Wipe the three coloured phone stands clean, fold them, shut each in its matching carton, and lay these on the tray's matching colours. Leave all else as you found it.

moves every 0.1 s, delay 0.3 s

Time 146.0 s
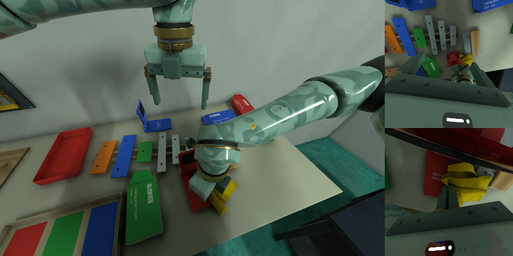C546 R510601286500600500564500577003e577525300 L492550319500600499599500485110e425503293

R499505476
R511505479
R522505488
R529505500
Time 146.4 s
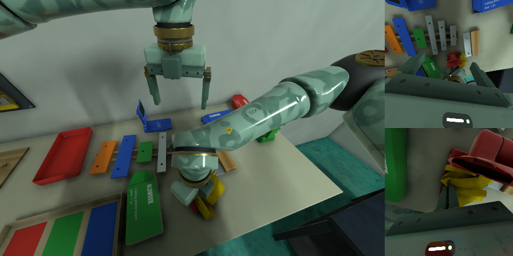C546 R501601281500600501564499577003e567526302 L492550319500600499599500485110e425503293

R528505511
R522505518
R509505522
R496505522
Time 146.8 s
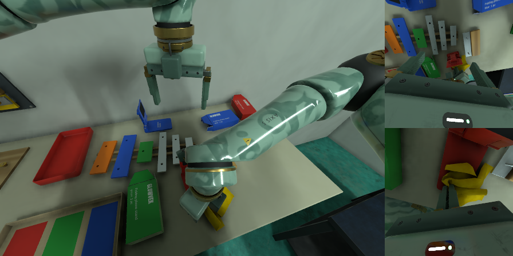C546 R508601277500600501564499577003e573525301 L492550319500600499599500485110e425503293

R483505514
R476506505
R482505500e482508505
hold
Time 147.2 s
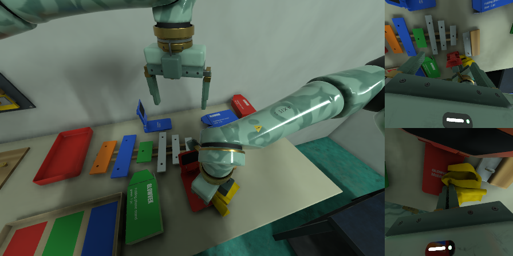C546 R512601285500600500564500577003e579525300 L492550319500600499599500485110e425503294

hold
hold
hold
hold
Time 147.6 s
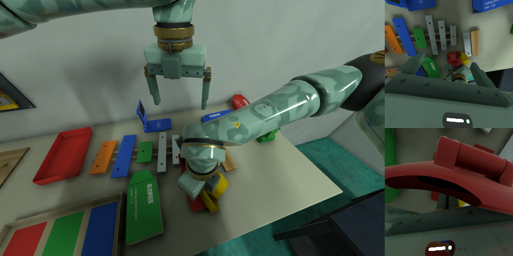C546 R505601286500600500564499577003e572525301 L492550319500600499599500485110e425503293

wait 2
R500486500 L482502501503500500500
R502466500500504500500 L463505502507500500500
R510456499500521500500 L448505503510500500500
R522458498500539500500 L442506502511500501500
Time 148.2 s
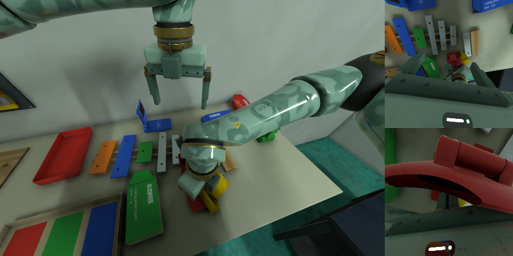C546 R505600286500600500564500577003e572525301 L491550319500600500599500485110e425503293

R535470497499548500500 L440507503512500501500
R544483498499550500500 L440507503512500501500
R547493502499550499500 L439507503511500501500e450525470
R547498509499550499500 L440506503511499501500e454528467
